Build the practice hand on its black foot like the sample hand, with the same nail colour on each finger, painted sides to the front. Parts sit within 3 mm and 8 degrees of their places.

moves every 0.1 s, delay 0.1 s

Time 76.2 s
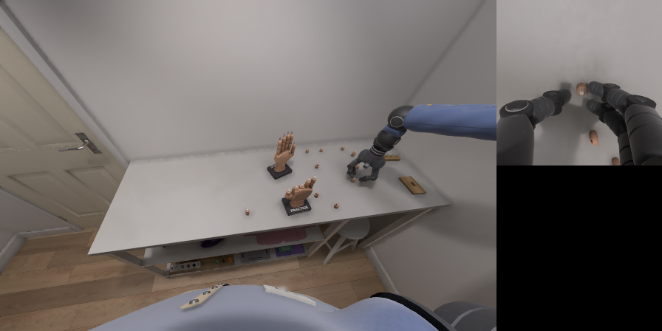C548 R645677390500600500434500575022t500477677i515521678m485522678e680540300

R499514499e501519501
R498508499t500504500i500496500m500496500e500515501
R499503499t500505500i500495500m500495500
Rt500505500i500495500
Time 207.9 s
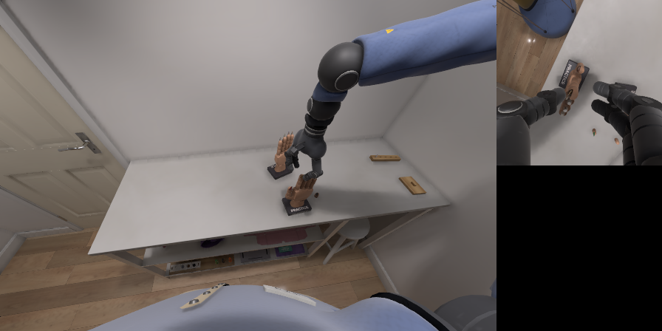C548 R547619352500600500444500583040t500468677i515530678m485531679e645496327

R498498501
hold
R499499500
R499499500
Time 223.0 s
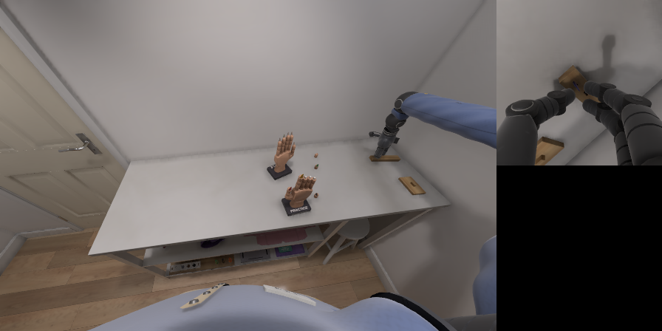C548 R696678432530595509564473572007t500485677i515515678m485514678e666561320

Rt500505500i500494500m500494500
Rt500505500i500494500m500495500
Rt500503499i500498499m500498499
Rt500503499i500498499m500498499
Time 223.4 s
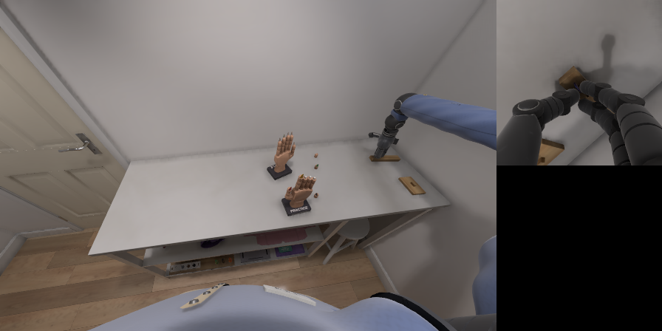C548 R696678432530595509564473572000t500491677i515509679m485508678e666561320

Ri500497499m500498499
R498496499
R497489499
R494482499500499500500i500498499
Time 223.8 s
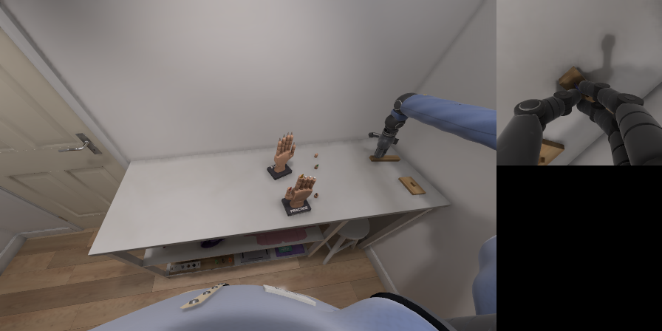C548 R696677432530595509564473572000t500491676i515508678m485507678e666560320

R487480499500497500500e499491503
R478482500500496500500
R466487502500494500500
R456495503499492501500
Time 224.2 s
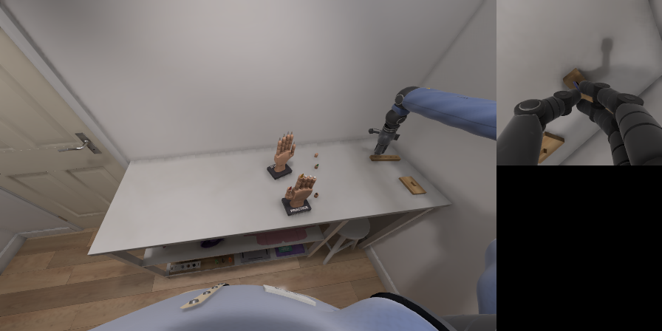C548 R689669432530595511561473575000t500491676i515508678m485507678e667555319

R446499505499489501500
R438499505499488501500e492500510
R432499505500487501500e490498513
R430498505500486500500
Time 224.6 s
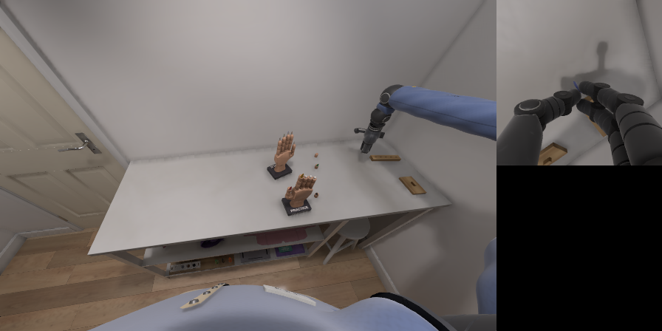C548 R664668435527595515547474584000t500491676i515508678m485507678e665554321

R431498504500486500500
R431498505500487501500e484502518
R434500505500487501500e483501519
R436500505500487500500e483502519
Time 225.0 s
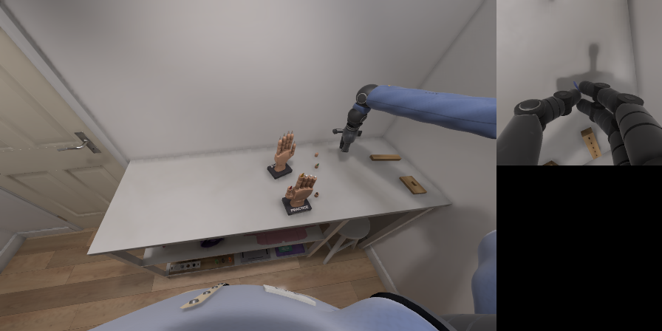C548 R634669437523595520529473592000t500491676i515508678m485507678e659555328

R446500503500489500500e483506517
R454497504500491500500e486501515
R466500501500493500500
R476500500500495500500
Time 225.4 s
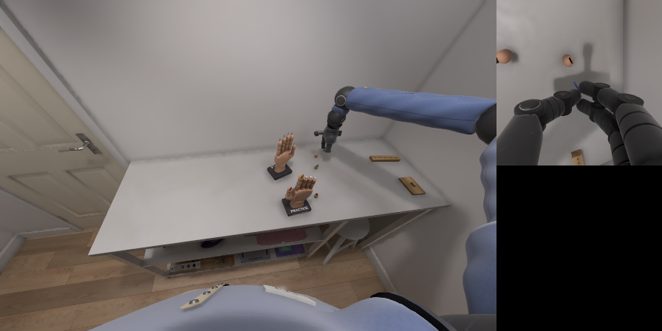C548 R611669439520595524513473595000t500491676i515508678m485507678e653554335

R487502501
R493506499
R497504499
hold
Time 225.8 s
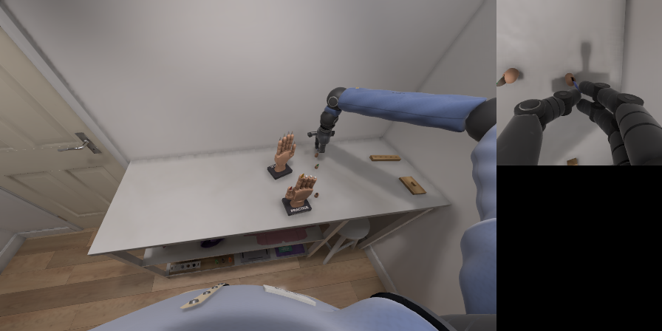C548 R606671440520595525510473596000t500491676i515508678m485507678e652556336

hold
hold
R500498499501505500500
R500499499501511500500
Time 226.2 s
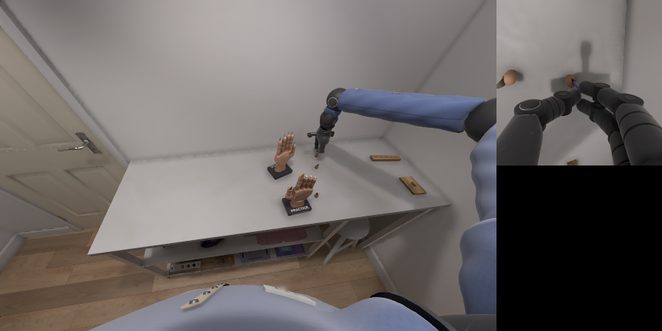C548 R607671440520595525514472595000t500491676i515508678m485507678e651556337

R500501498500517501500
R500503499500519501500e486505512
R499504499501513500500
R499502499501506499500
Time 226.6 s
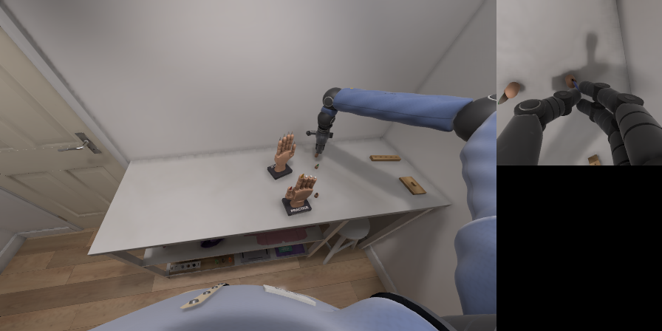C548 R607673440524595520536472589000t500491676i515508678m485507678e648557340

R500502496
R500501496
R500501497500500500500
R499500499
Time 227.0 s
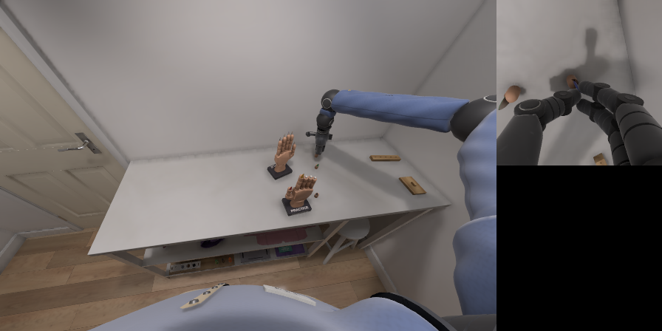C548 R607675439525595520537472589000t500491676i515508678m485507678e647558340

R499500500
R499501499
R499501499
R499500499
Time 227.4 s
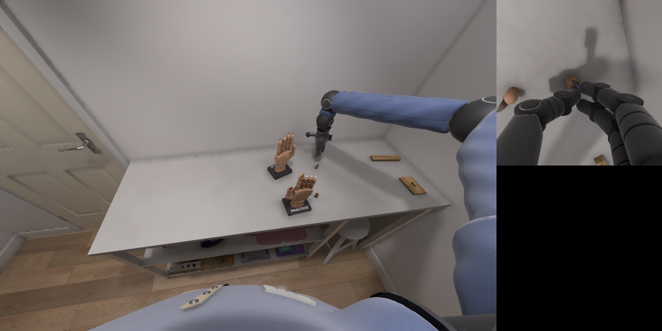C548 R607676439525595520537472589000t500492676i515508678m485507678e647559340

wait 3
R499498499
Rt500501500i500499500
Rt500499500i500501500m500501500
Rt500498500i500502500m500503500
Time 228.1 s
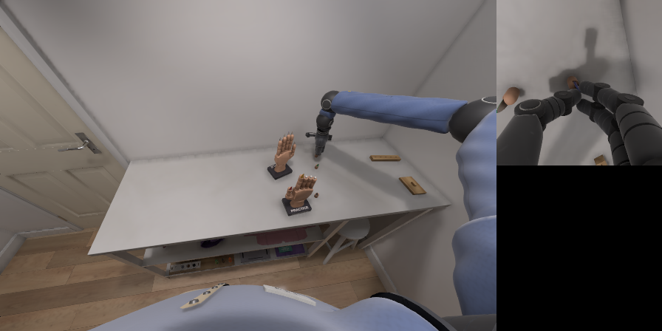C548 R607676439525595520537472589000t500492676i515509678m485507678e647559340

R499498499t500496500i500504500m500504500
Rt500495500i500505500m500505500
Rt500491500i500506499m500507500
Rt500491501i500504500
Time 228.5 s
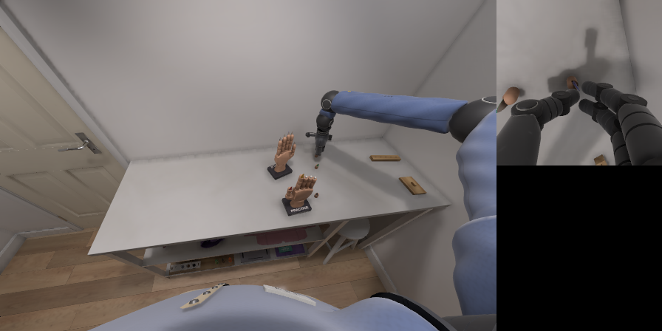C548 R607675439525595520537472589003t500487676i515514678m485512677e647559340

Rt500491501
Rt500493501
Rt500494502
R499499499
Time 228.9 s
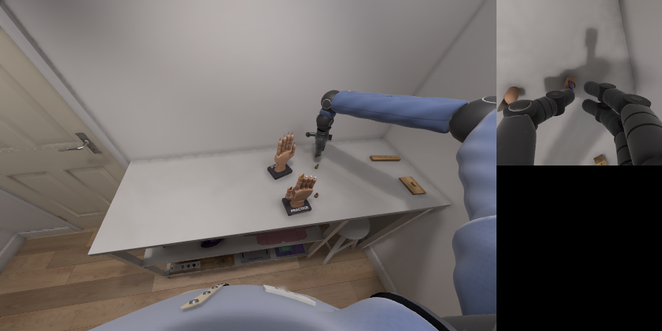C548 R607675439525595520537472589013t500480676i515516678m485516678e647559340

R499496499t500493501i500506500m500507501
R498490499499498500500t500496500i500507500m500508501
R498486499498495500500i500506500
R498486499495489501500m500503500
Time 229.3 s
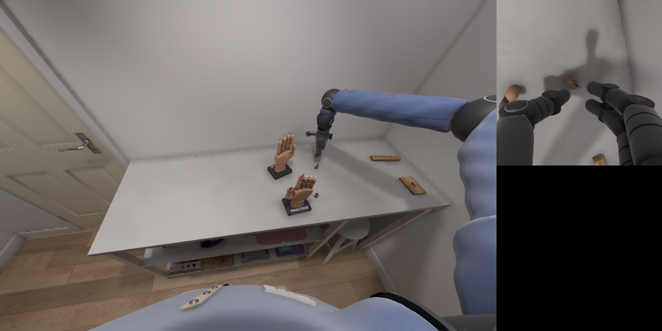C548 R607673439524595519535473590025t500474677i515521678m485522678e647558340

R498489499491482503500t500501500e498486502
R497493499489475504500e495480505
R497496500488470505500e495486505
R497498499489468506500e495495504
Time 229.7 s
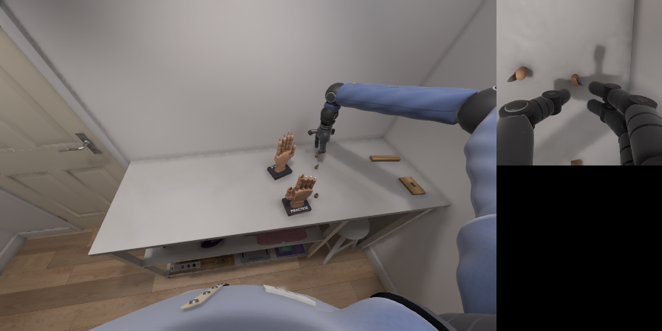C548 R606670439513599511499489599026t500475677i515523678m485524678e647550341

R497498499490469507500
R497497500492473507500
R497500499494479506500
R498503499497487503500
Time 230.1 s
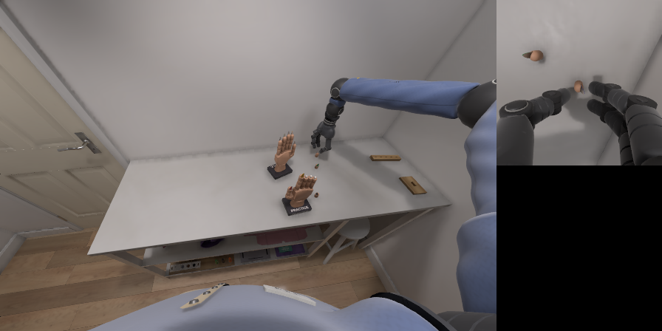C548 R605670438501600501460499592026t500475677i515523678m485524678e645549342

R499504499499494501500
R499502498
hold
R499498499500500500500
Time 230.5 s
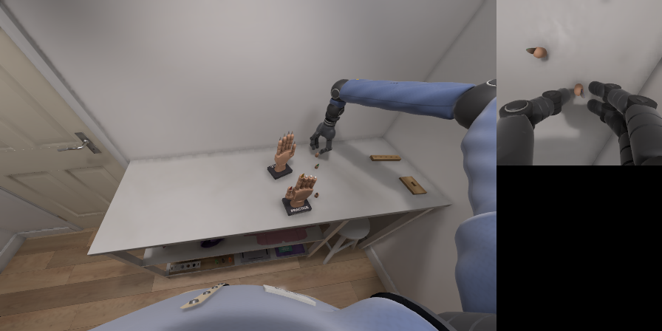C548 R605671438500600500455500589026t500475677i515523678m485524678e644550342

hold
hold
R499501499
R500505499500499500500
R500510499
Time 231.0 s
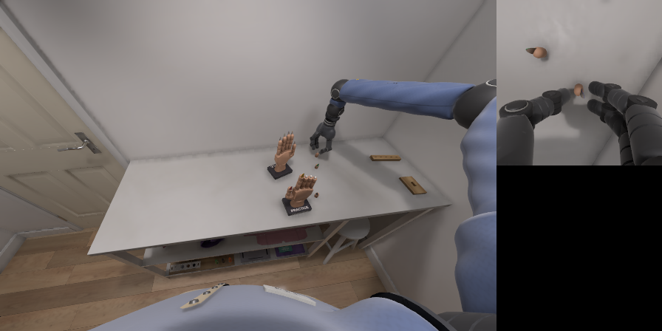C548 R605672438499600500454500589026t500475677i515523678m485524678e644550343

R499515499e494508506
R499517499e493509505
R499516499
R499512498
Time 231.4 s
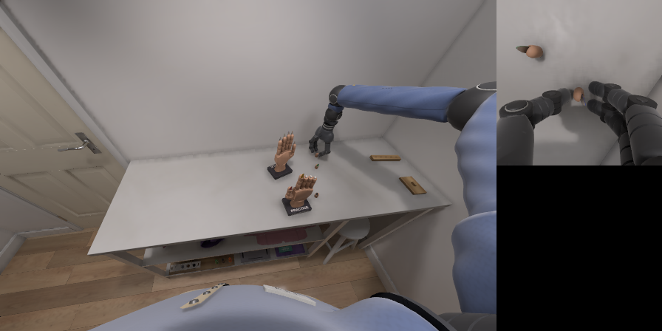C548 R605680438499600500454500589026t500475677i515523678m485524678e642554344

R499506499t500505500i500495500m500495500
Rt500506500i500494500m500494500
R499499499i500494500m500494500
Rt500503499i500498499m500498499
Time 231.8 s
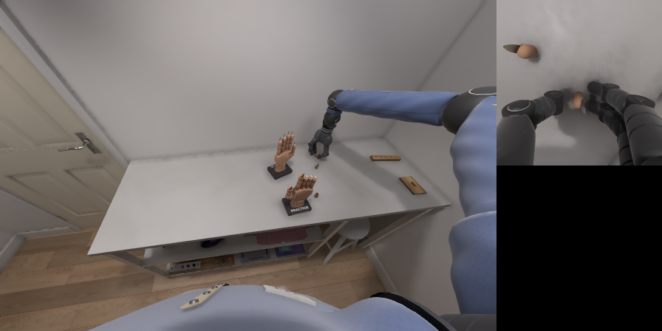C548 R605683438499600500454500589018t500479677i515520678m485520678e642555344

Ri500499500m500498500
hold
R499497498m500498500
R499492498500499500500
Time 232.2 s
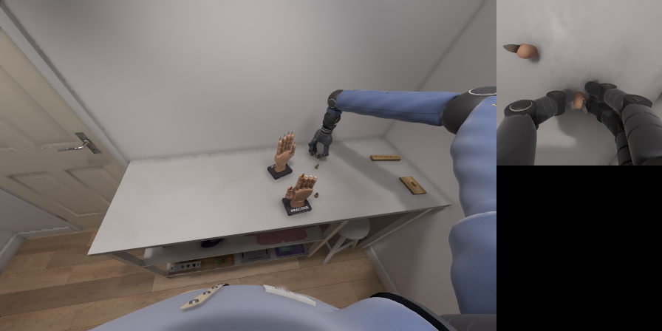C548 R605683438499600500454500589013t500482676i515517678m485518679e642555344

R498485497500498500500t500501500
R496472494500495499500m500498499
R494460491500492499500
R491446487499488500500e506471494
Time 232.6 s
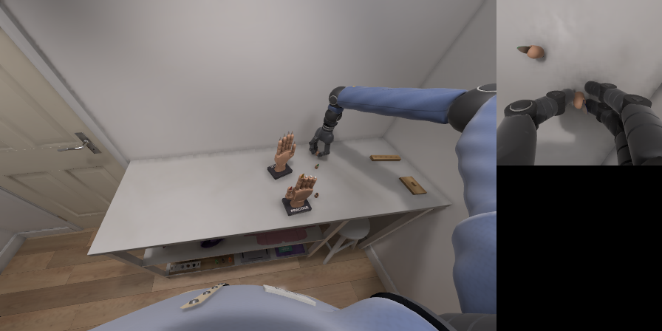C548 R604674437500600500449500586013t500481677i515517678m485517678e645549341

R490436483498484500500m500498499e505463493
R488430481498480500500
R486428478498477500500
R484428473497473500500e504463489
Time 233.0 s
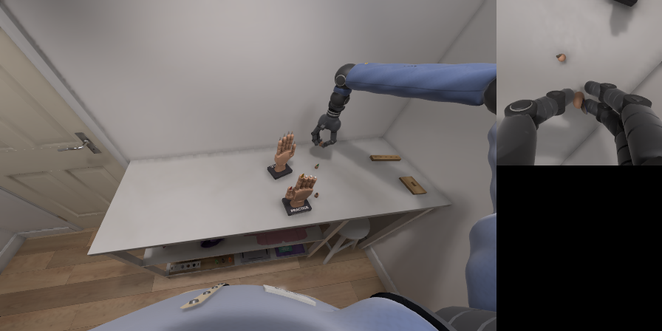C548 R600646429500600500428500569013t500481677i515517678m485517678e650532336

R481431469496470500500t500502500e501460489
R479437466496466501500e499460489
R478446463496462501500e497458488
R477459461496461501500e497464489
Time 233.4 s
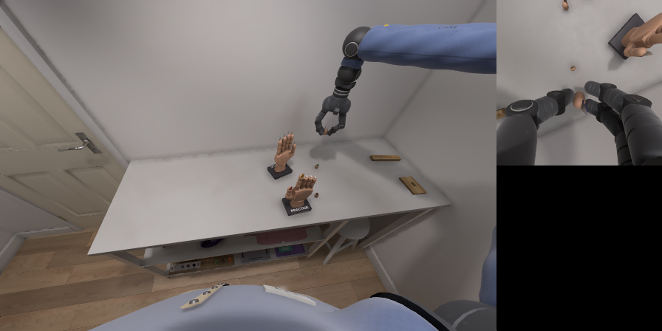C548 R592618416501600497404502527013t500482677i515517678m485517678e651513329

R476472461495461502500m500497500e496471491
R477486462495461502500e492464490
R478494462496461502500e489461489
R477497461496461503500m500497499e493474491
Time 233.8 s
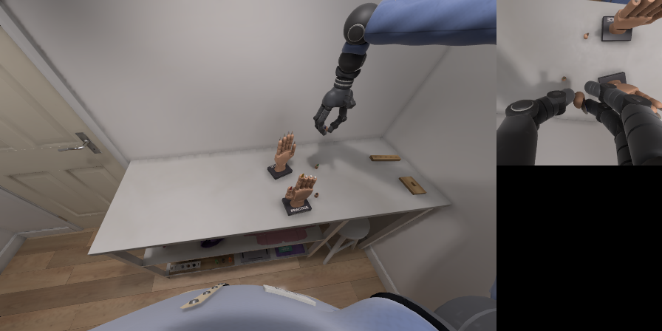C548 R583609399502600493405500468013t500482677i515517678m485517679e649497323

R476498461495460504500t500502499e498487494
R477499461495460504500e500493496
R477500460496460504500e500494497
R477499461496461505500m500497498e499495497
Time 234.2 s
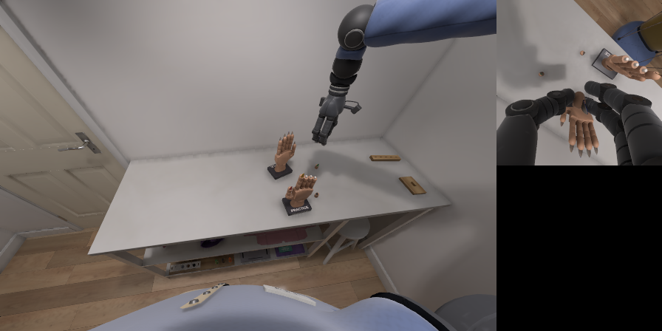C548 R573608382503599489441493420012t500482677i515517678m485517679e648491321

R477499462495462505500t500501499e499495498
R479499465496465505500e498496499
R481498469497469504500
R483499472497472504500
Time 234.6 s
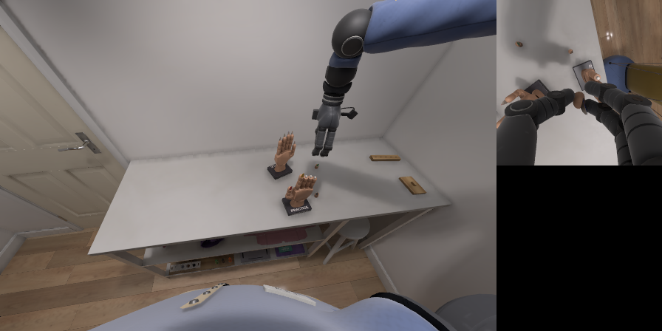C548 R565609368503599486487487402013t500482677i515517678m485517678e647489320

R485499476496476504500t500502499
R487499480497480503500
R489500483498484503500
R492505486498488502500e500501501
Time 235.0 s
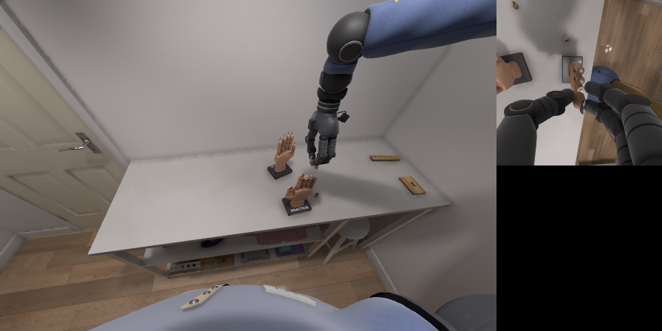C548 R559609356504599484528483406013t500482676i515517678m485517678e645487321

R495511490499492502500
R496513494499495501500t500502500m500497500
R498512497
R498507499500499500500
